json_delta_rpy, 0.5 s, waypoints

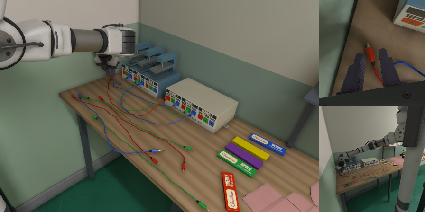R 783 390 41, 31 18 -93, 49 -87 0, 23. Base. Camera 152 -550 631, 61 55 -58, 70 -71 6

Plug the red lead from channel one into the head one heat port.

{"arm": {"position": {"x": -2.0, "y": 2.3, "z": -24.0}, "rotation": {"roll": 0.0, "pitch": 0.1, "yaw": 3.2}}, "base": {"forward": 0.1, "left": 0.0, "turn_left": 0.0}}
